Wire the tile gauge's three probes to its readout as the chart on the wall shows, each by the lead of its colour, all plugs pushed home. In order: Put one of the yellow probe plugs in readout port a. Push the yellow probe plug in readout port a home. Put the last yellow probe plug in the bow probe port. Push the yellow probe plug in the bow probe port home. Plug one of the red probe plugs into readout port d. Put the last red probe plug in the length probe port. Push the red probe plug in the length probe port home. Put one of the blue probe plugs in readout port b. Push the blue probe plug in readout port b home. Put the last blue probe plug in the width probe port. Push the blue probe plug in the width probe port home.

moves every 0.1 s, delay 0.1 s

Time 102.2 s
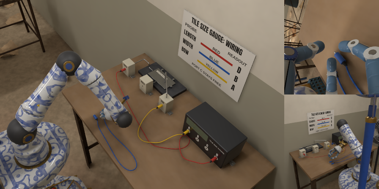C547 R456775482459556572528583451028t500478646i519511646m481511647e430679458

R499510474
R499507483500499500500
hold
hold
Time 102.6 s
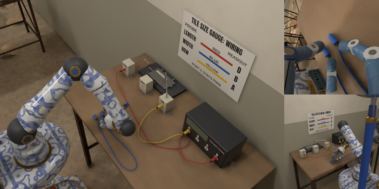C547 R456779473454556570530583453028t500478646i519511646m481511647e436683455

hold
R492504510
R486509519e492500512
R486513521500501499500e493503514
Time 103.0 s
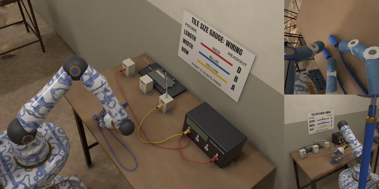C547 R454780476454556569530583453028t500478646i519511646m481511647e435683456

R490514515
R494509507500500500500
R498503502
hold
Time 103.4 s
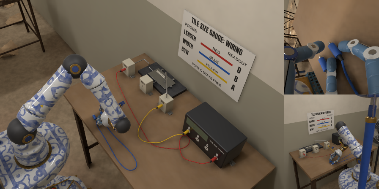C547 R450784481455556570530583453028t500478646i519510646m481510646e434685460

hold
hold
R500501500t500505500i496498500m504498500
hold
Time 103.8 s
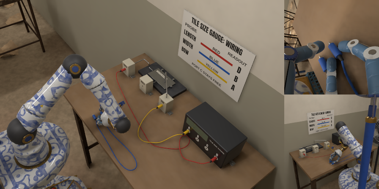C547 R450784482455556569530583453027t500478646i519510646m481510647e434685460

R500502500t500505500i496498500m504498500
Rt500505500i496498500m504498500
R500502500t500504500i496498500m504498500
R500502500t500505500i496499500m505498500
